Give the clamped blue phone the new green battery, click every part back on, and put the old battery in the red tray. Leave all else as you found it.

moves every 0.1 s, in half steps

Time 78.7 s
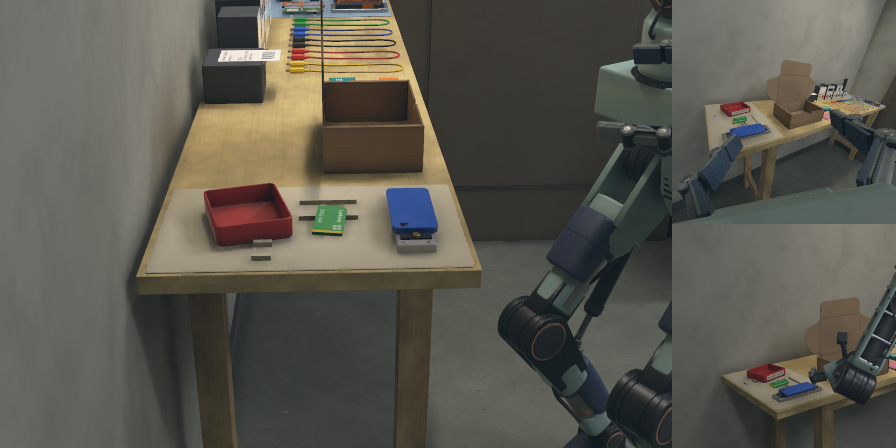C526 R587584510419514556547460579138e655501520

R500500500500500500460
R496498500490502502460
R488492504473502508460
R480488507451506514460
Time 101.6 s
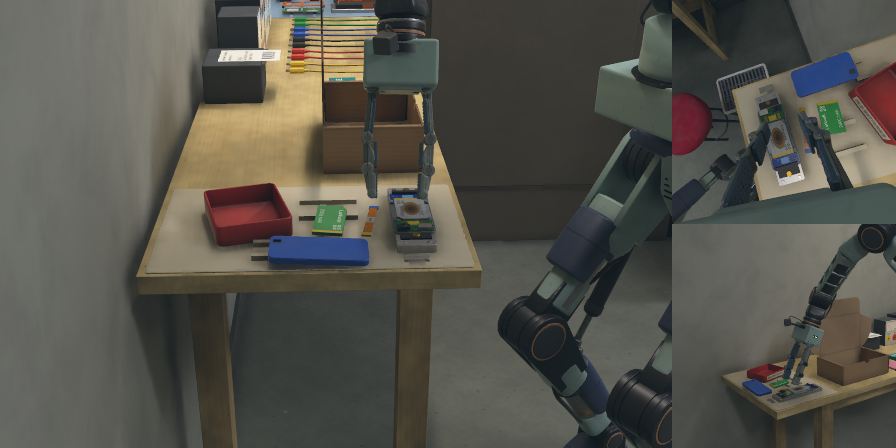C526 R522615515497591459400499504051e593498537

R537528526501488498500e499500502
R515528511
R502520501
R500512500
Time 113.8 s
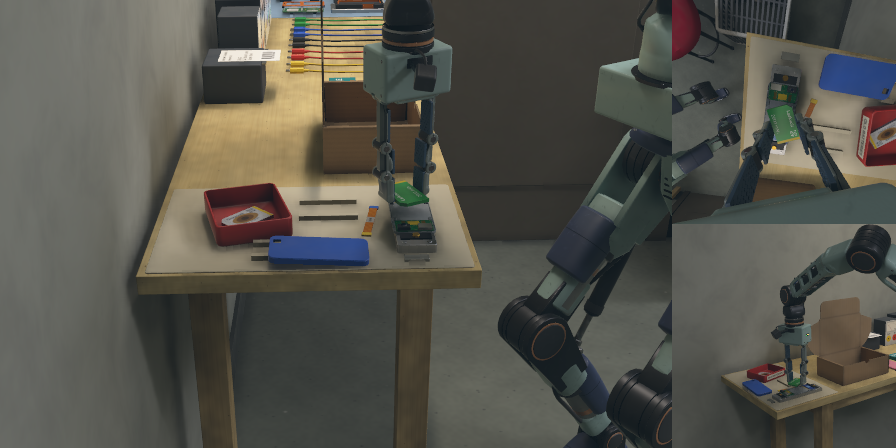C526 R523616517500600502406501465039e603509518

R514516502497564501500e513514484
R506514500498544499500e505512487
R502508501498522499500
hold
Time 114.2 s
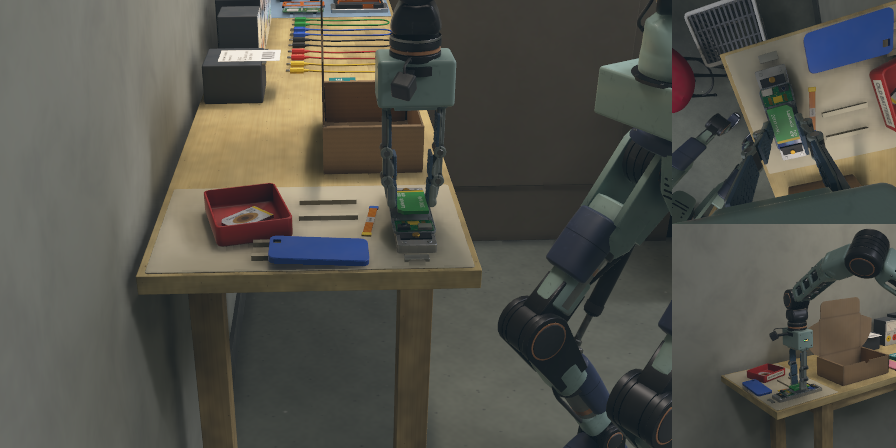C526 R525619517500600500400500500039e605512515

hold
R500500500500500500500
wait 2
R500506500
R500512500
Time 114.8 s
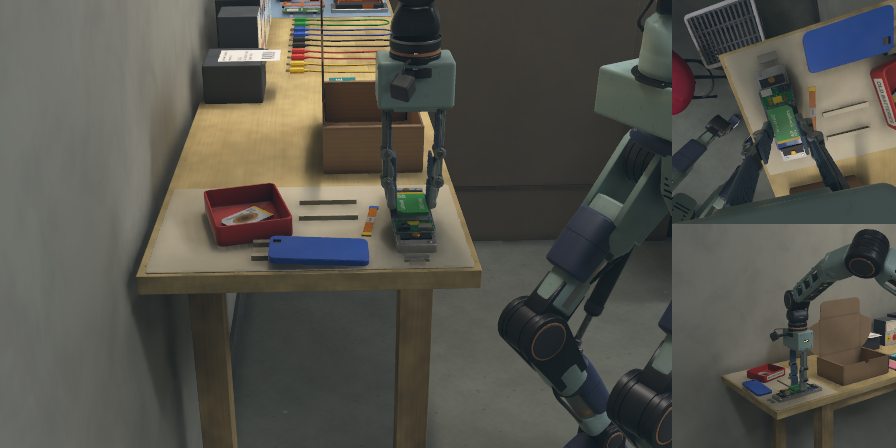C526 R525620517500600500400500500039e605512515

R500512500
R500510500
hold
R500504500500500500510
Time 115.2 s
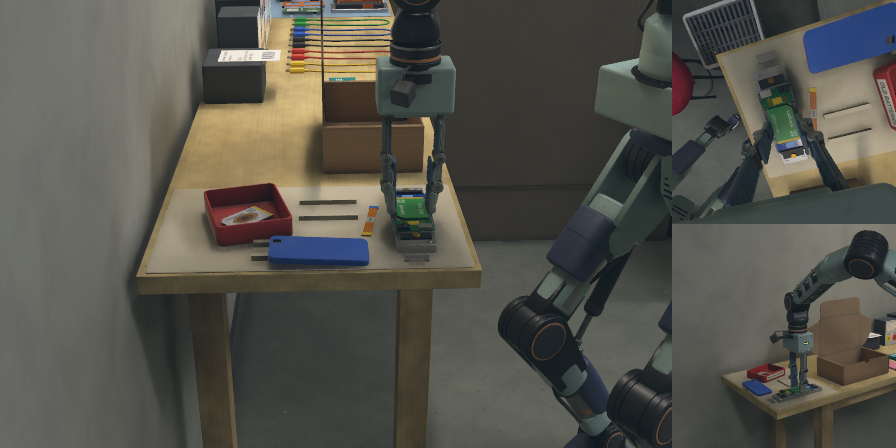C526 R525621517500600500400500500039e604512515

R500504500500500500507
hold
hold
R500500500
R500492500
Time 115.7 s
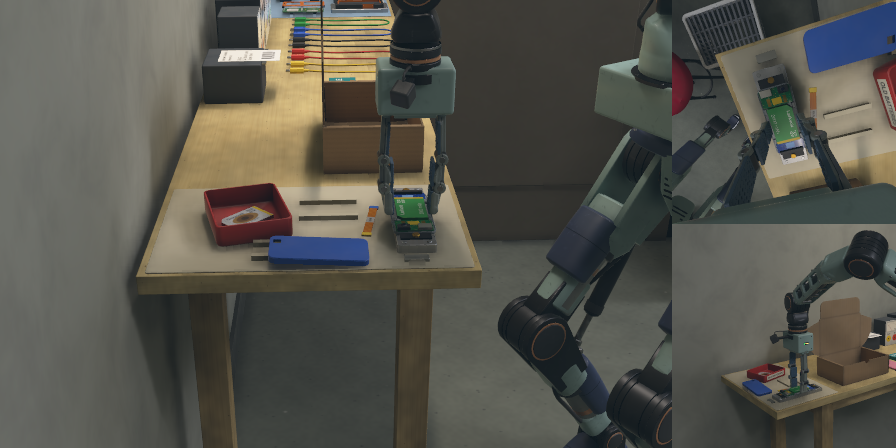C526 R525621517500600500400500500046e604512515

R502482501
R502480501
hold
hold
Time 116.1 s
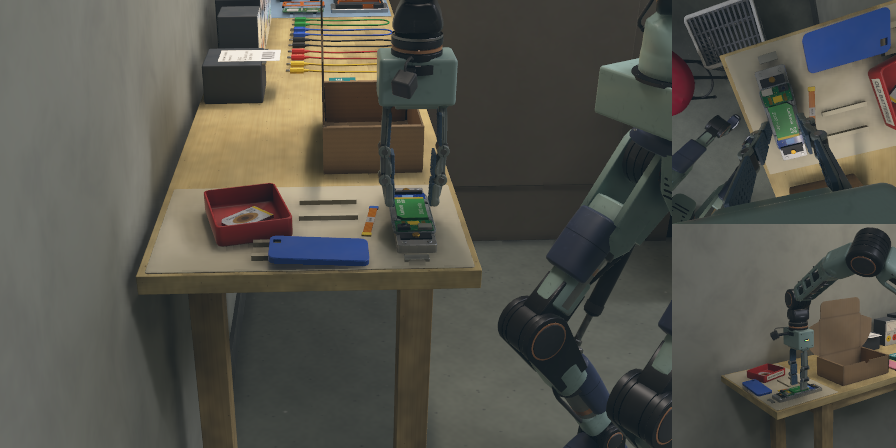C526 R525618517499600499400499500046e605511516

hold
hold
R500500500500500500474
hold
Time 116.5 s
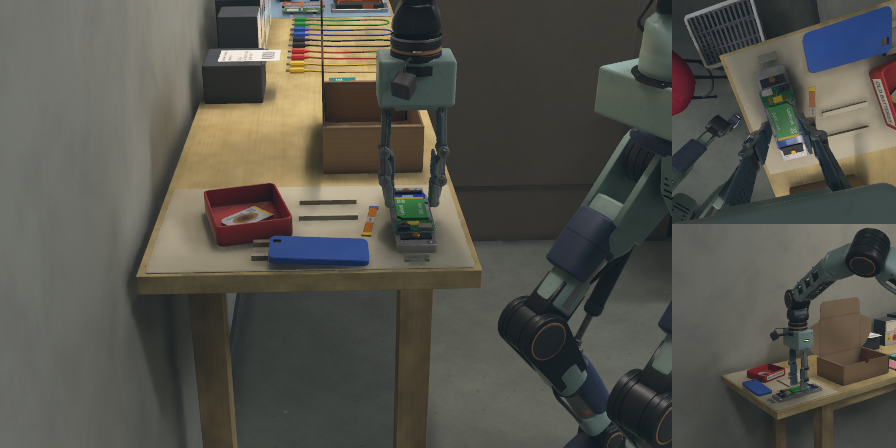C526 R525619517500600500400500500044e605511516

hold
hold
hold
hold
R500502500
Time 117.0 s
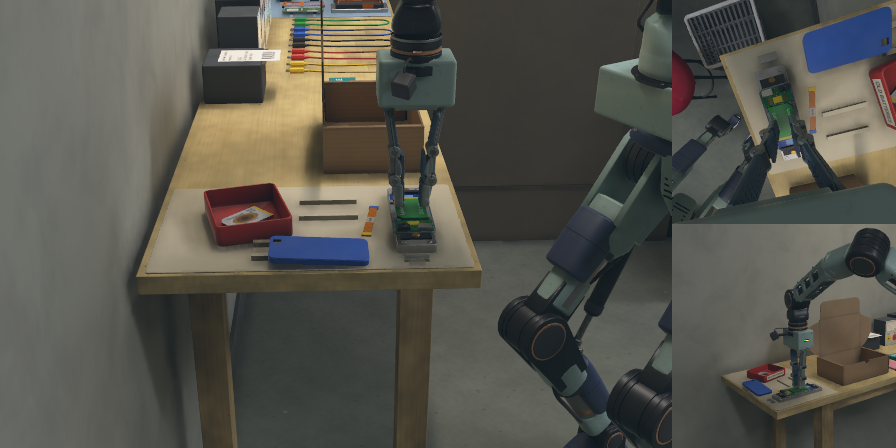C526 R525619517500600500400500500020e605511516

R500508500
R500516500
R499520502
R499522502
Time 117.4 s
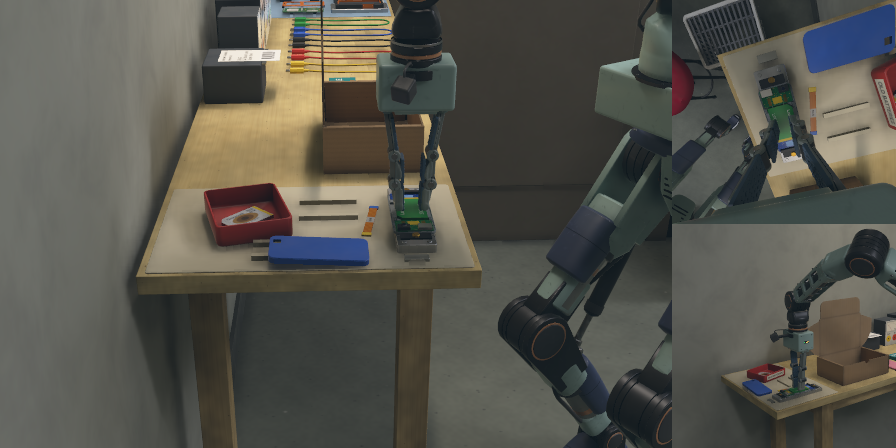C526 R525620517500600499400500500020e604512515

hold
hold
R499512502
R499506502
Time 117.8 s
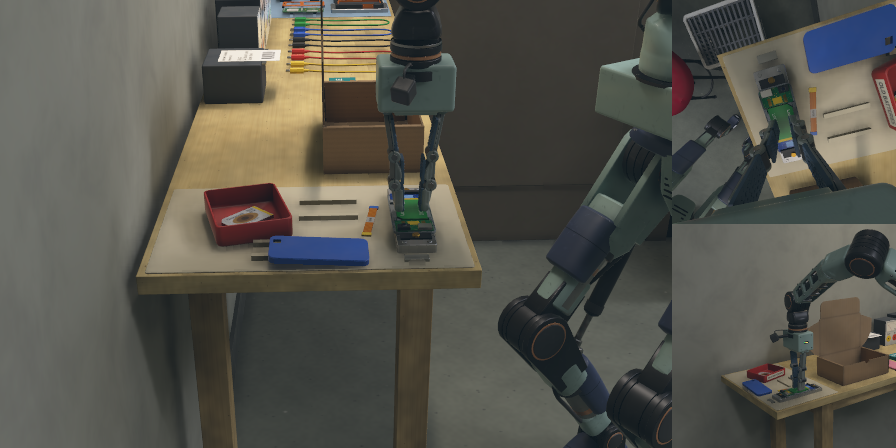C526 R525620517500600500400500500020e604512515

R499504502
hold
hold
R497490501497502501503
R494476498493504501500
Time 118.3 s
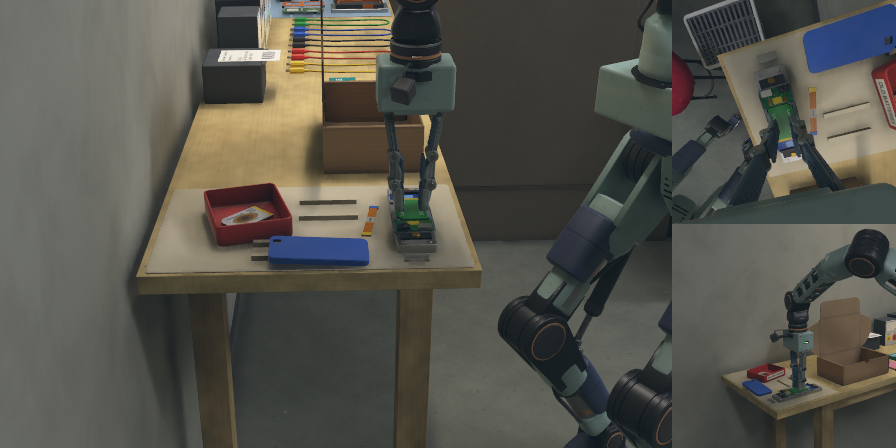C526 R525620517500600499400500501020e605511516

R483470489484506502500
R470478479475510503500e478482526
R460488472468512504500e467488527
R457496469466512503500
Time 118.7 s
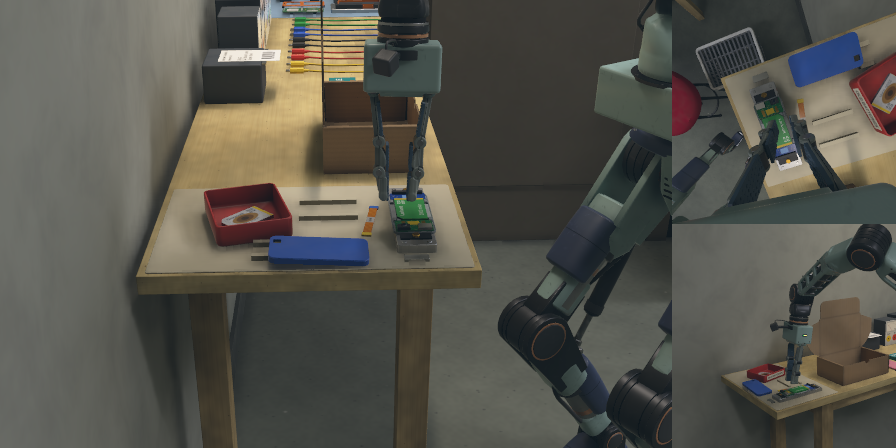C526 R519615513497598482400498508023e600507521

R456506471466512503500
R460514472469512502500
R471520481475508503500
R483522489482506501500
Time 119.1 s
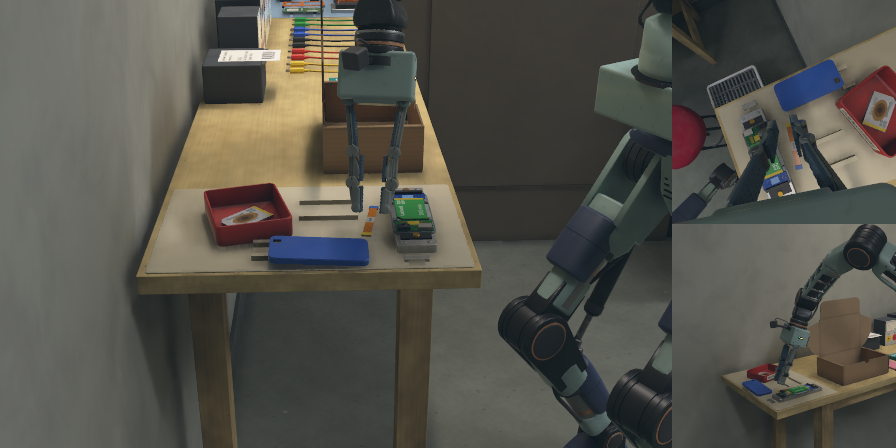C526 R511618507493592462401500516023e591508526

R495514496491504501500
hold
R500500500
hold
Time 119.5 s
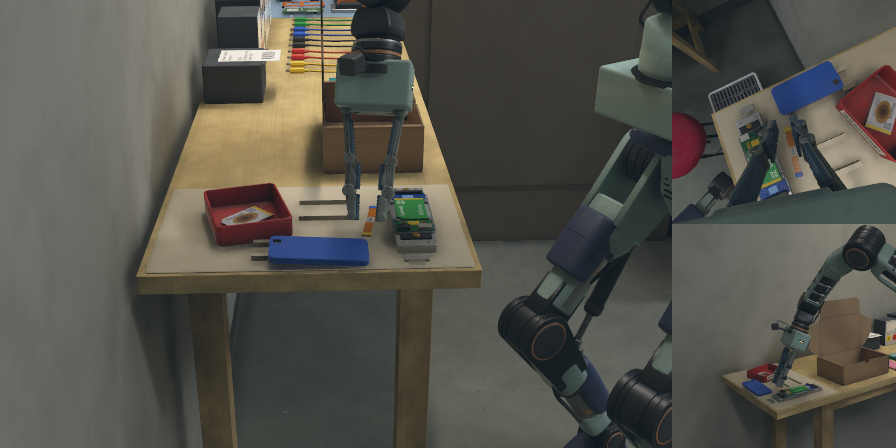C526 R510619507493590458402500517023e589509527

hold
hold
R500518500497500501500
R497534501
R497530501
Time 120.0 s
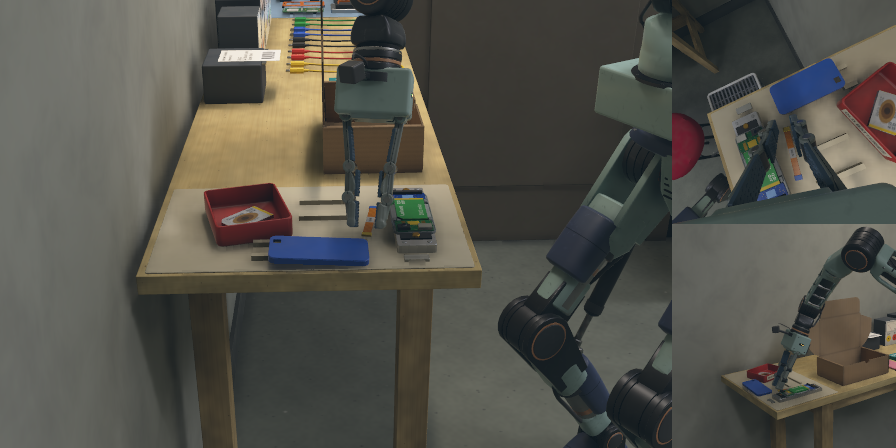C526 R510623507492590457402500518023e588510527

R500514500
hold
hold
R500502500500498500484
hold
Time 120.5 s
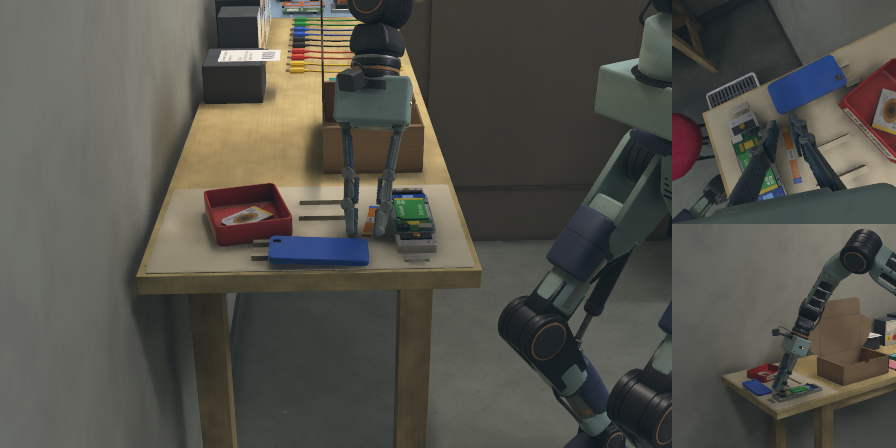C526 R510625507492590457402500517023e587511527

hold
hold
hold
hold
hold
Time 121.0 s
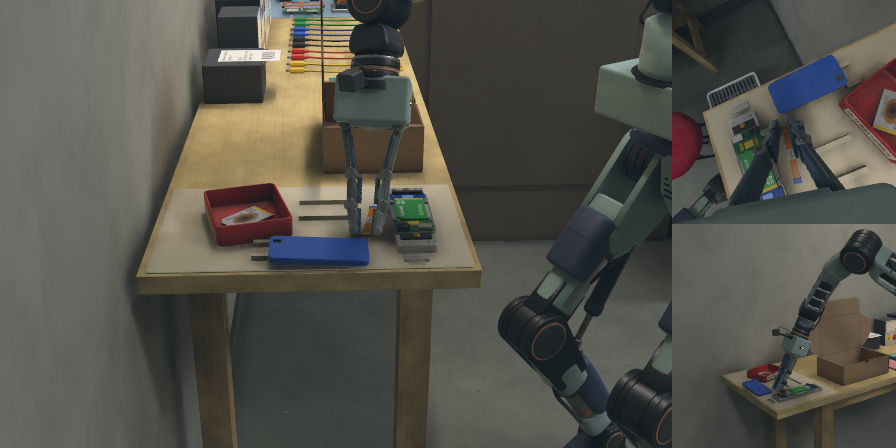C526 R510625507493590457401500517016e587511527

R500502500
hold
hold
hold
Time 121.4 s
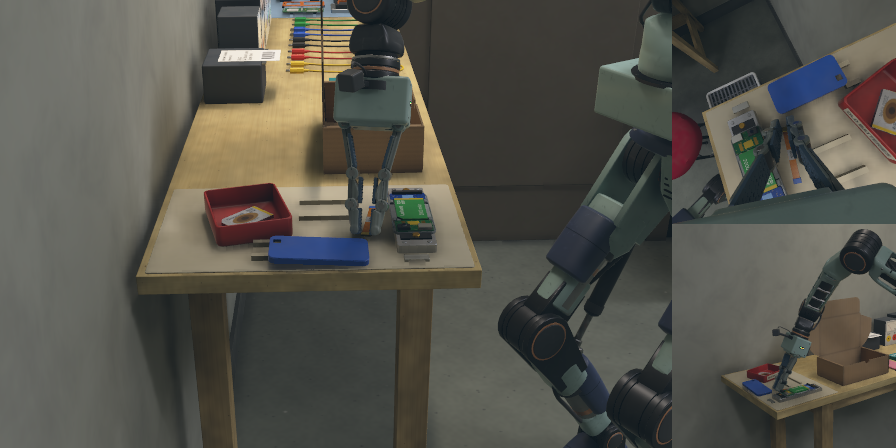C526 R510625507492590457401500517012e587511527

hold
R501476498e511492500
R507452499e522478505
R541448500500488500500e537462509
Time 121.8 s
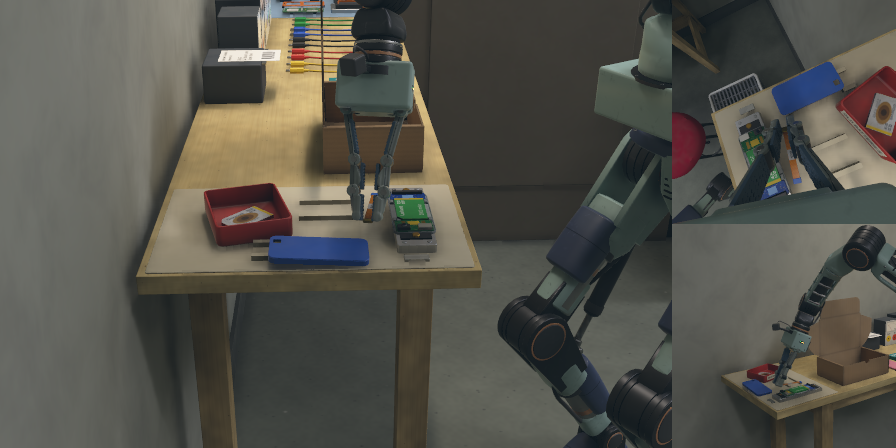C526 R511618507493590457401499516012e589509528

R574462500503478499500
R574490500503476499500
R553514498501482498500
R527520498501490498500
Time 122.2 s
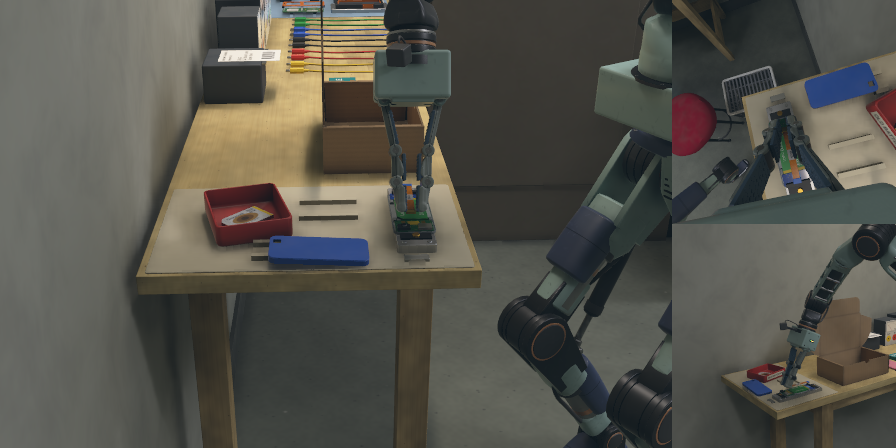C526 R525617507499590457400500501012e596502529

hold
hold
hold
hold
R500504500500498500500
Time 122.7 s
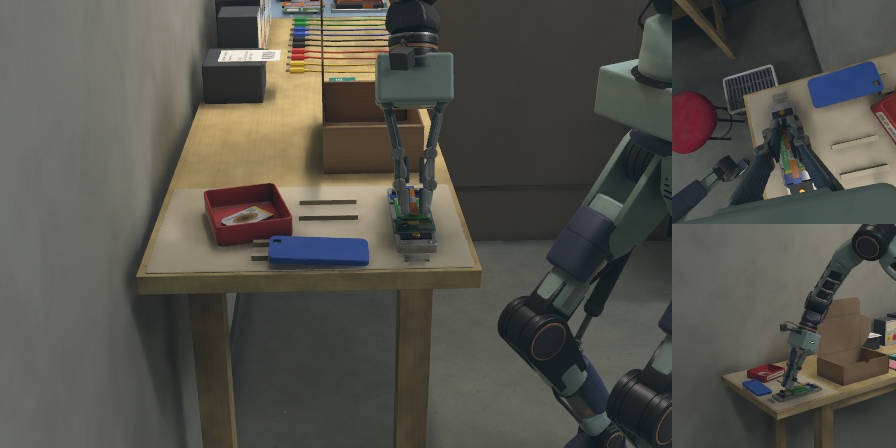C526 R525618507500590457400500500012e596502529

R500510500500496500500
R500512500
R500512500498498499500
hold
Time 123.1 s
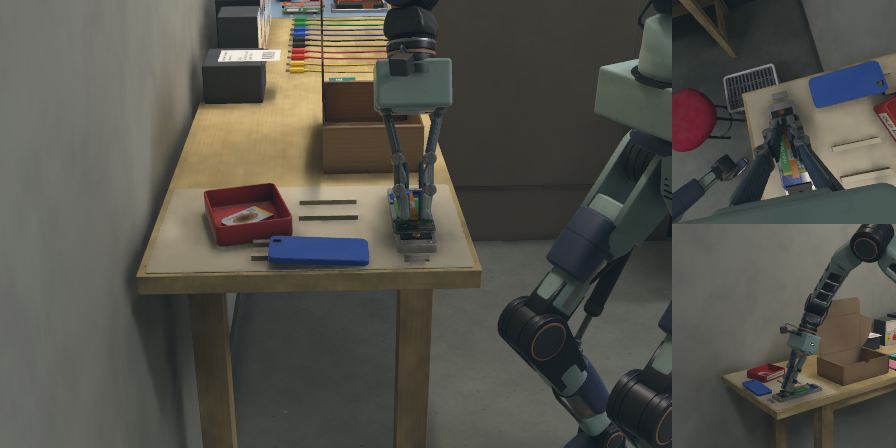C526 R525620507501590457400500498012e595503529

R500502500500500500510
R500500500502500501507
hold
hold
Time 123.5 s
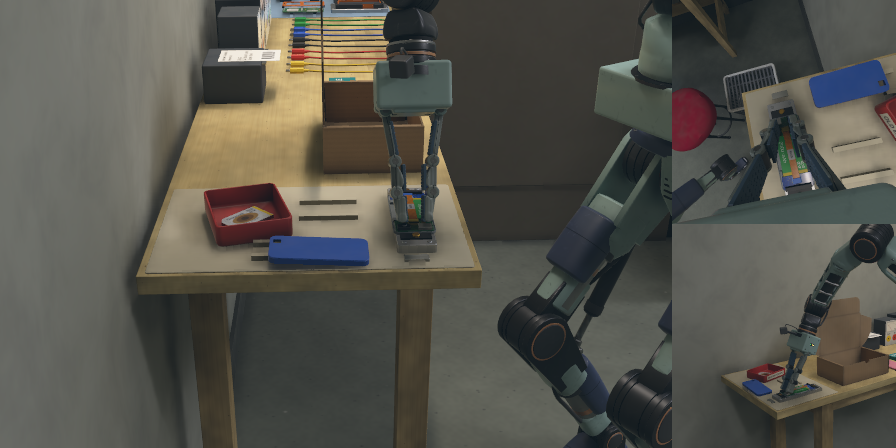C526 R525620507501590457400500498019e595504529

hold
hold
R500490511
R501480524500502500481
R500488541500504500500
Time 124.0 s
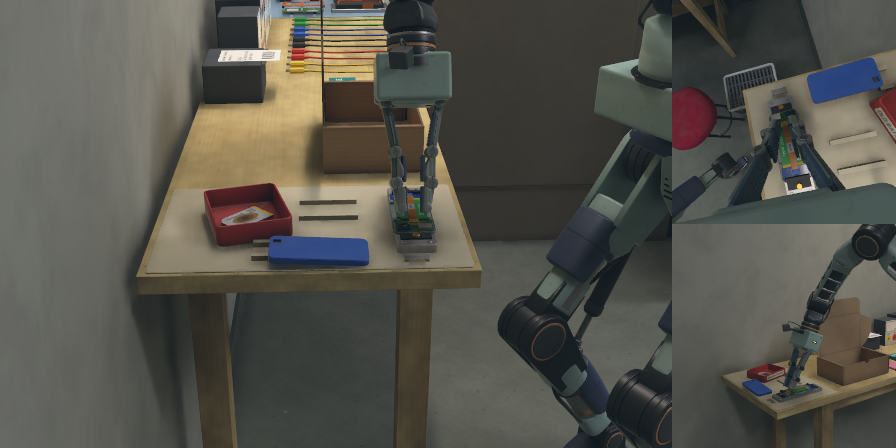C526 R525617510500590457400500499013e595502530

R502504548
R501514535503502499500
R500518515e492512492
R499520502
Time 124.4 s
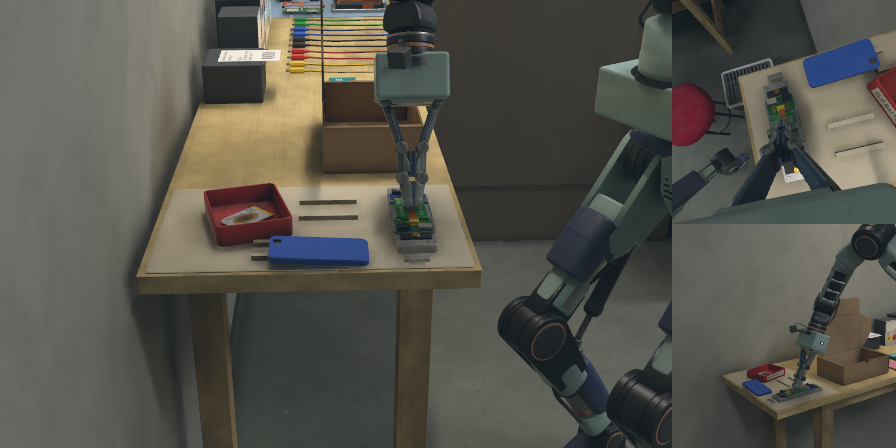C526 R525620516500591458400500500000e594502532

R498520499
hold
hold
R498510499
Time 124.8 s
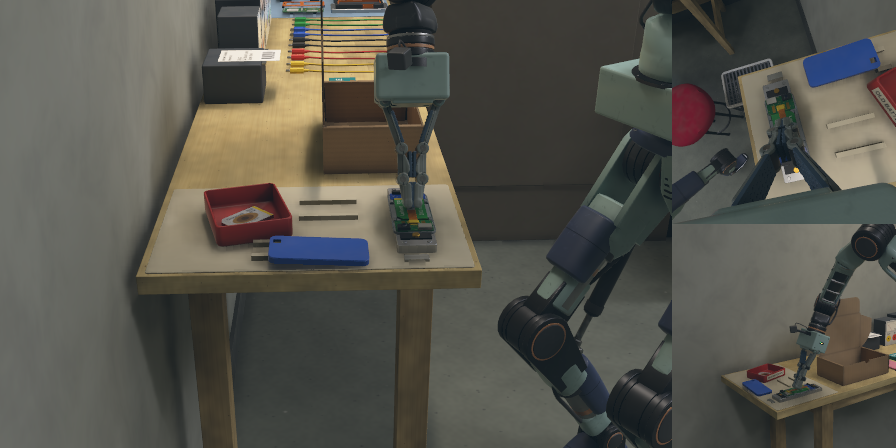C526 R525620516500591458400500500000e593502531

R498504499
R498502499
hold
hold
R499484493500500500536
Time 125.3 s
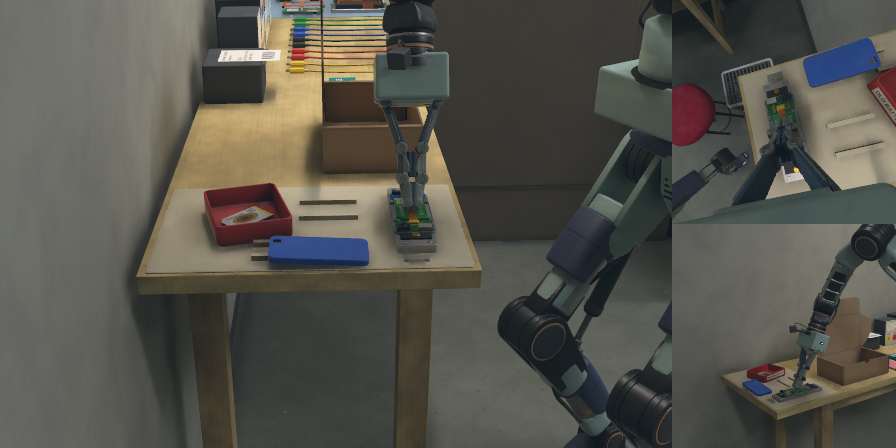C526 R525620516500591458400500500000e593502531

R499468482
R499466450
R500478418497500501500
R500496402e518516466
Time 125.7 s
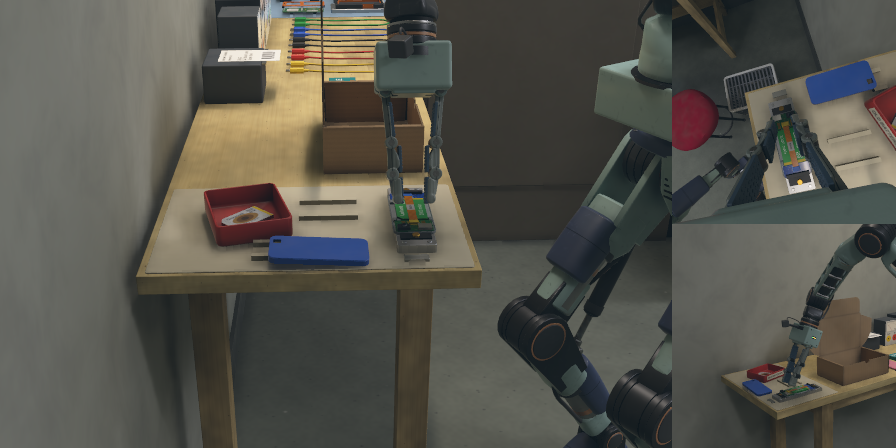C526 R525614506500591458400500500035e598501530

R500510407
R500522428
R500528459
R499518482497500501500
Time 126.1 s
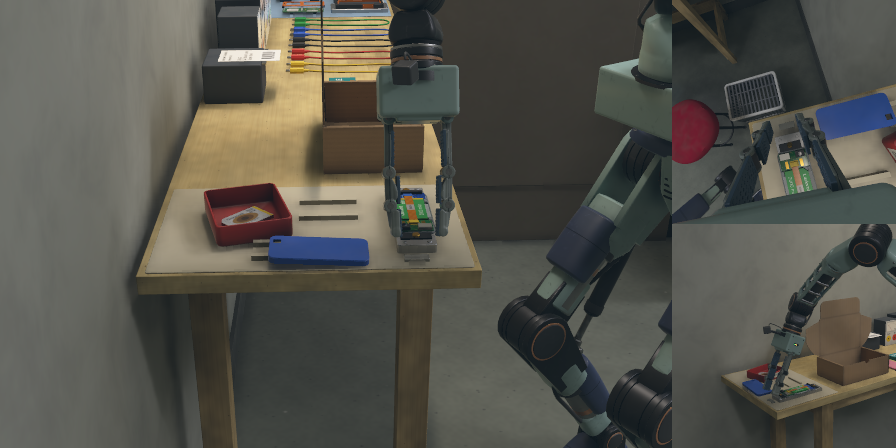C526 R525618491500591458400500500042e599506524

hold
hold
hold
hold
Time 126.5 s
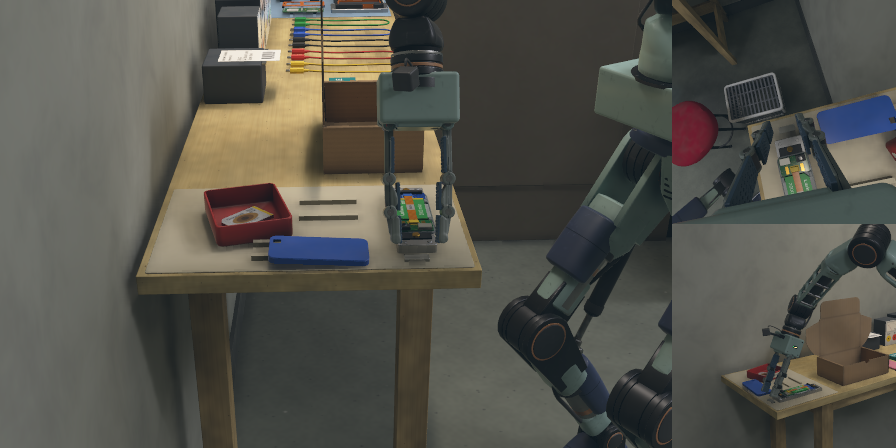C526 R525619490500590457400500500042e598506523

R497512501
R497522501500502500500
R498524499
R501520498
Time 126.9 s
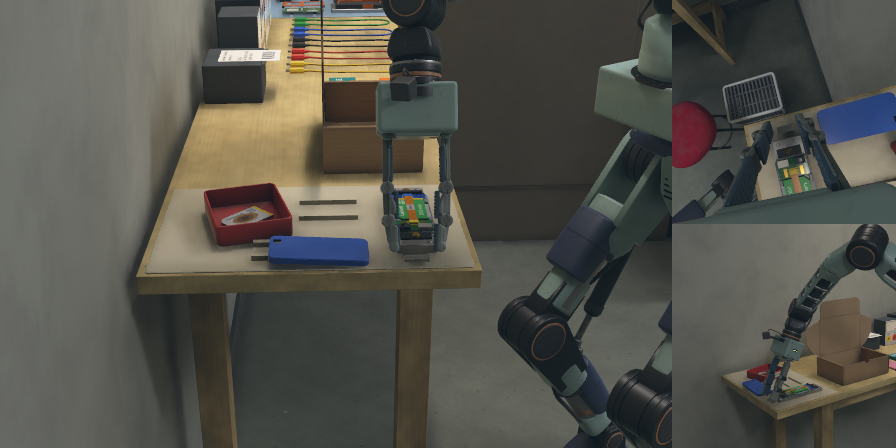C526 R525622490500590457400500501042e597508523

R498516499
R498510499
hold
R500502500
R500502500500500500482
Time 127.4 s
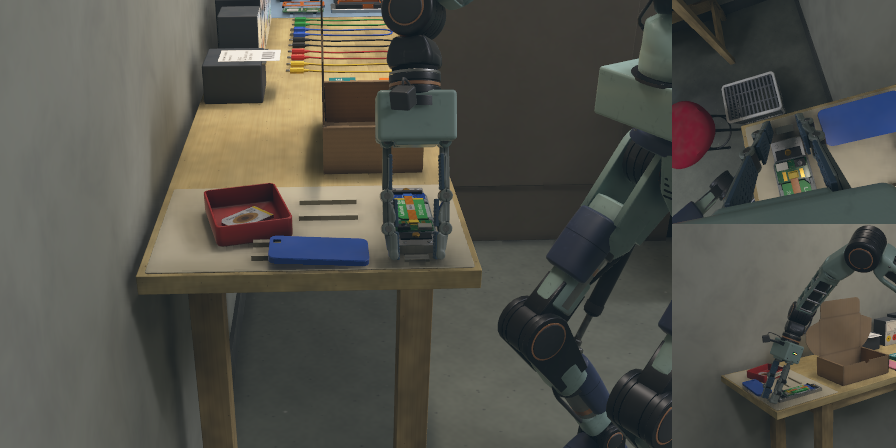C526 R524624490500590457400500501042e596509522

hold
hold
hold
hold
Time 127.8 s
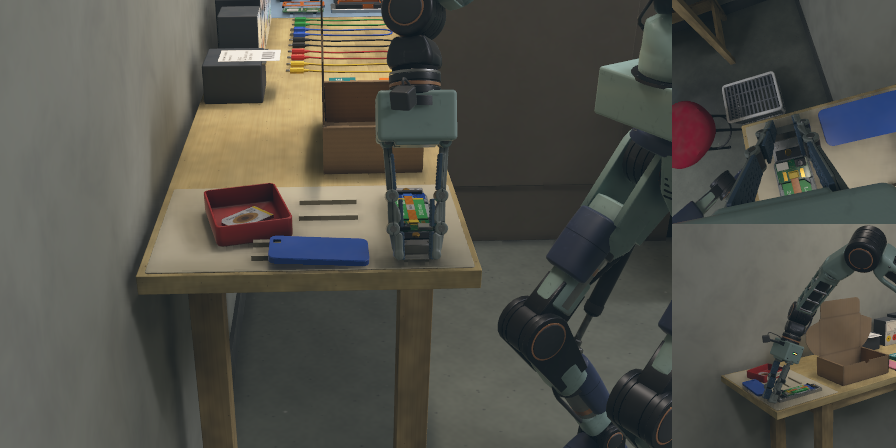C526 R525624490500590457400500501030e596509522

hold
R500502500500500500491
hold
hold
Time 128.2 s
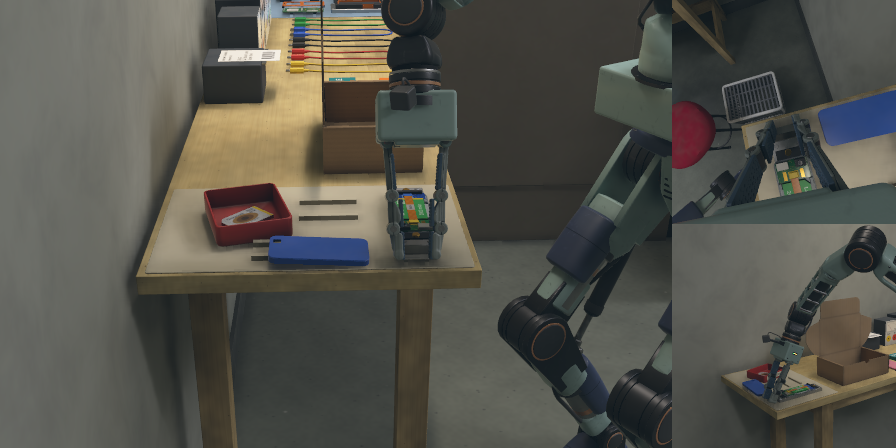C526 R525624490500590457400500501030e596509522

hold
hold
R500486500
R500468504
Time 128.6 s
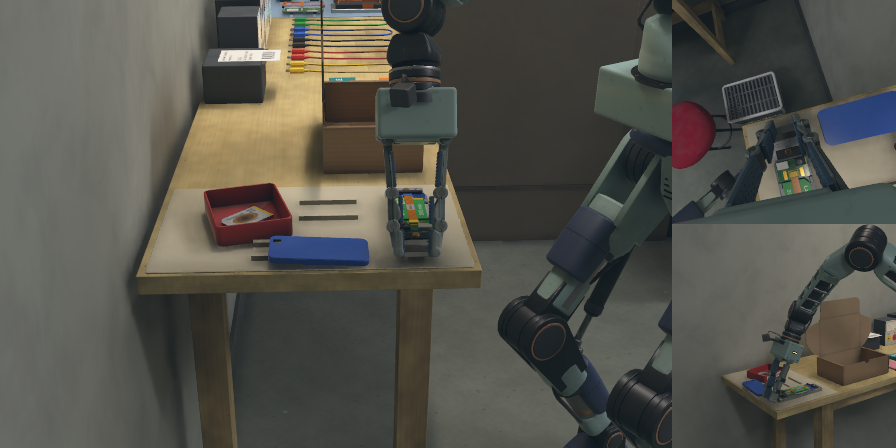C526 R524622490500590457400500501030e596508523

R500452520e516476513
R501450539
R504470558
R503494571
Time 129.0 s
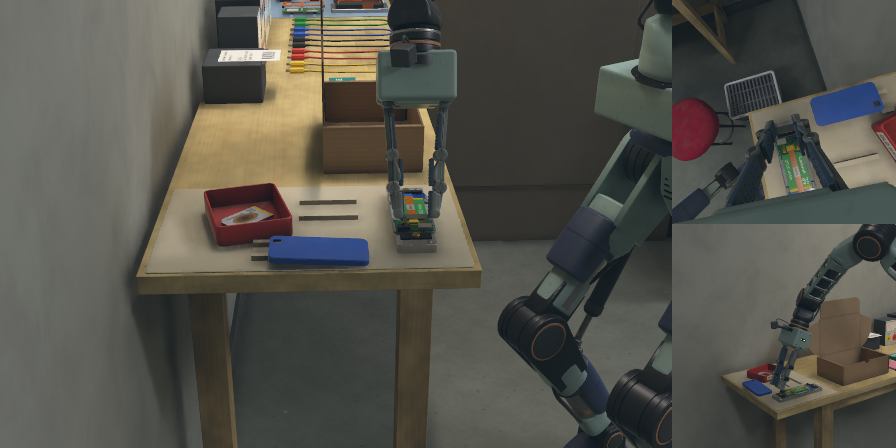C526 R525614500499590457400500501030e599502527

R503512560
R502520538
R500516515
hold
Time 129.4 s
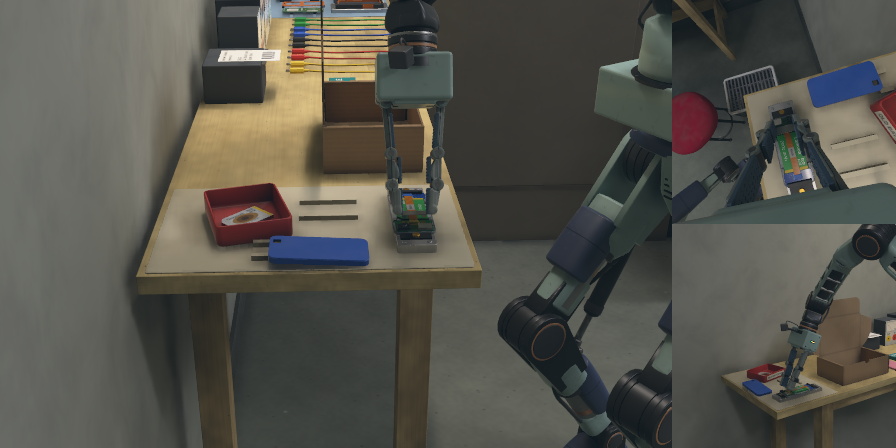C526 R525617507500590457400500501030e596502530

R501500498500498500500
R501500498
hold
R500502500
R500510500
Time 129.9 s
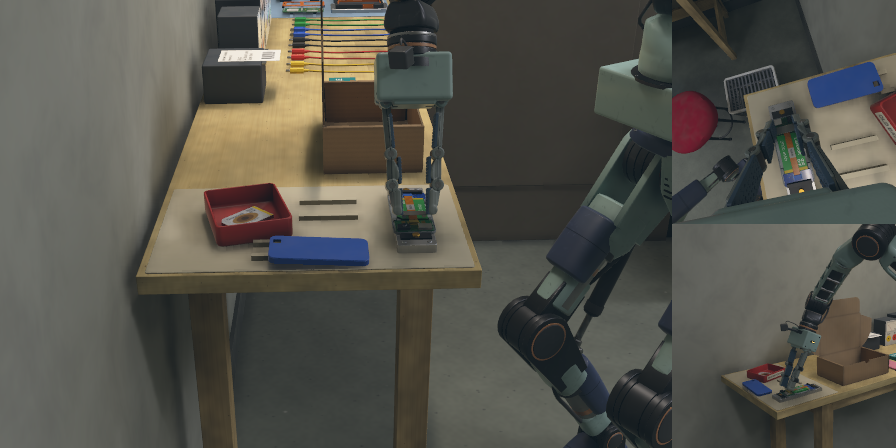C526 R525617507500590457400500500030e596502530

R500518500
R500520500
R500518500
R500514500e498510490
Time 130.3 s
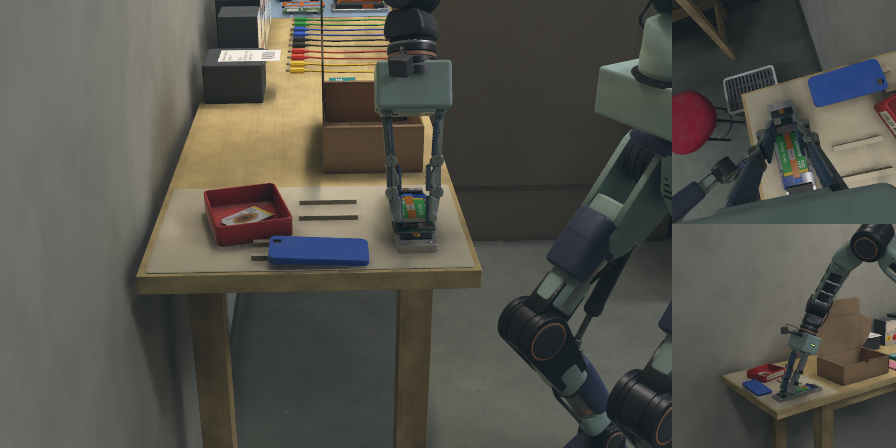C526 R525620507500590456400500500030e594503529

hold
R500506500
R500500500
hold
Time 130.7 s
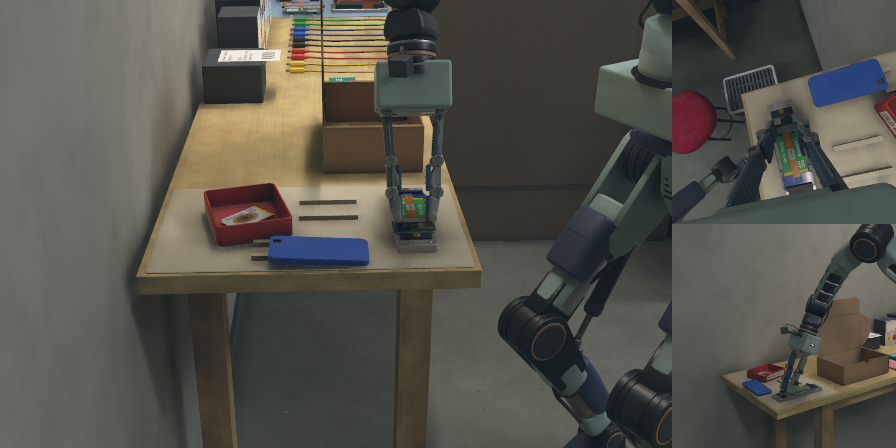C526 R525620507500590457400500500030e595504529

R500498500
hold
hold
R500498500500500500510
R500498500500500500509
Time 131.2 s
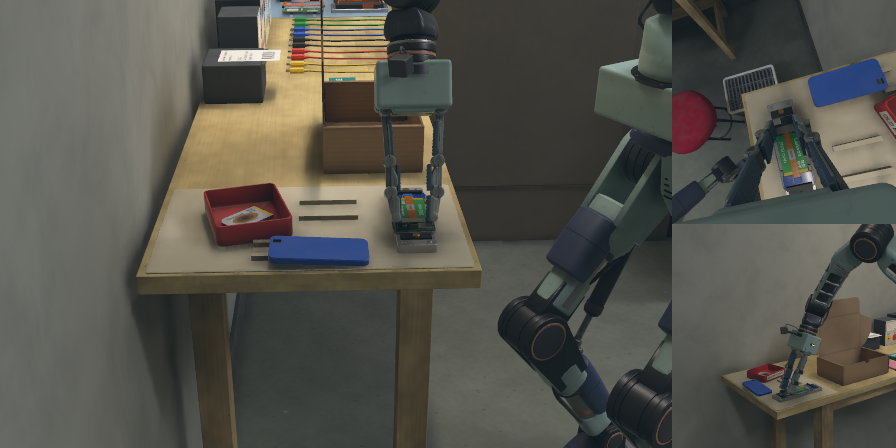C526 R525620507500590457400500500033e595503529

hold
hold
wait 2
R500490500500492504500
R500480500502482512535
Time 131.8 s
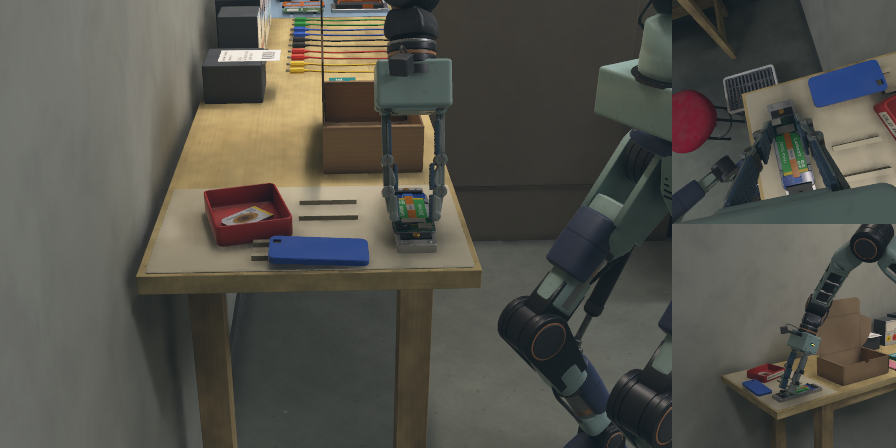C526 R525619507500590457400499498039e595503529

R496478498505460524500
R491486496509438536500
R485492494511428541500e513492501
R483492493513424542500e512494498
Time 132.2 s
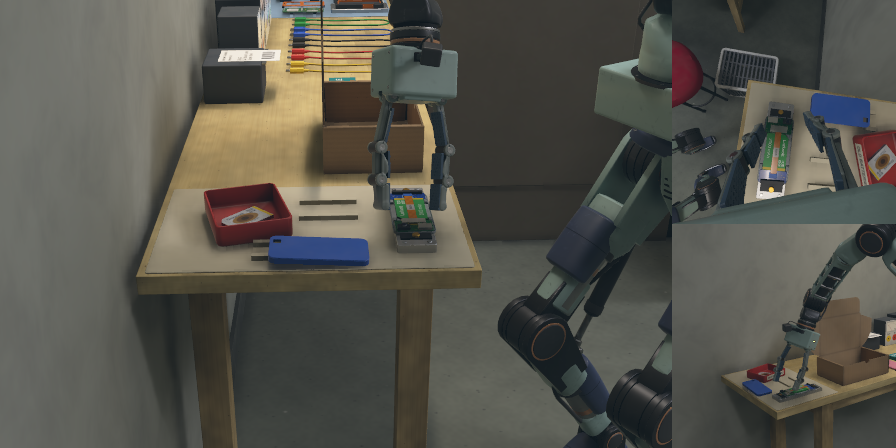C526 R524616506496592460409481464069e598500530

R482492490514424540500e508494501
R482494490514422538500e505494504
R480496492517422537500e503498503
R478496491518422536500e502498501
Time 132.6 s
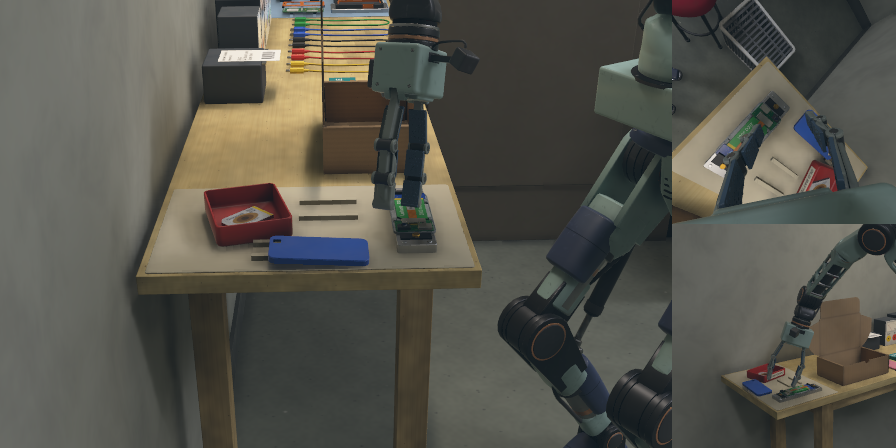C526 R520614504490593466452465419074e600499531

R479498489518422536500e502498501
R478498491520422534500
R480498492523422533500
R479496489523422533500
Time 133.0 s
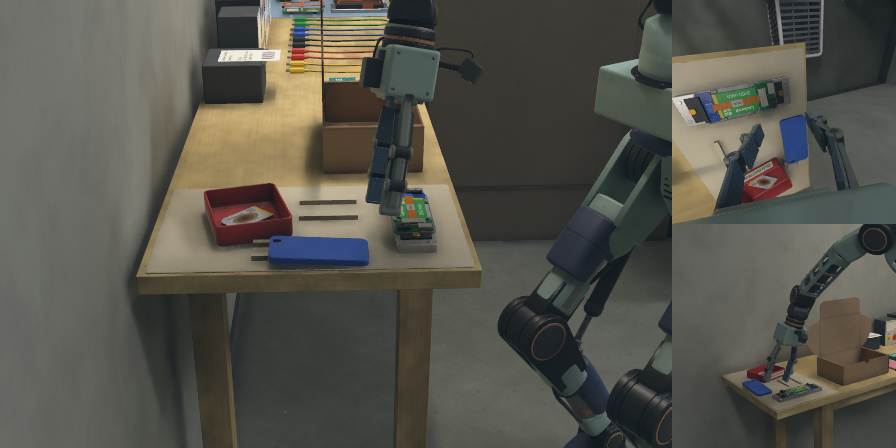C526 R515614502483595473522477405074e600499531

R479498489524420532500
R476500490525420528500e495504496
R476500490528422527500e497508492
R479502489528422527500e497506497
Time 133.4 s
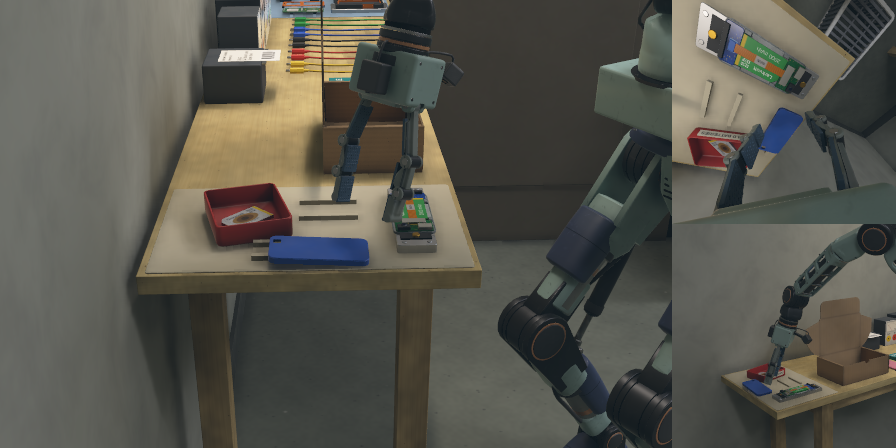C526 R510614499477595479575504434074e599499531

R478500491529422525500
R478502491531420524500
R479502489533422525500
R479502489534422523500
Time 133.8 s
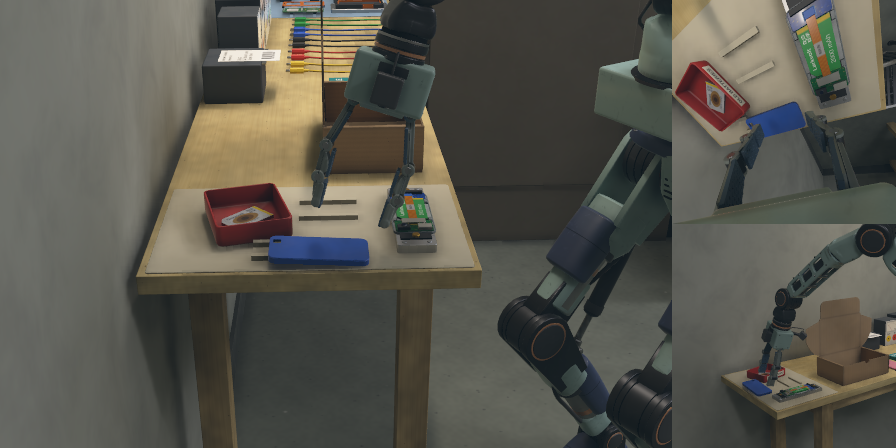C526 R505614497470594485595529491074e597500531

R478502491535422521500
R479504493535424519500e495510491
R480504490538424518500
R481504488539424516500
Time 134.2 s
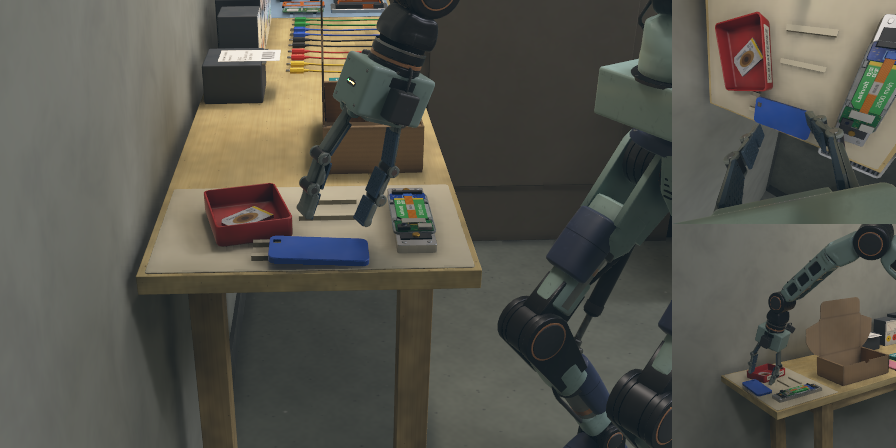C526 R501615495464593491577535553074e596503529

R480506490540424514500
R483506495540426512500
R485508494542426513500
R487510495541430511500
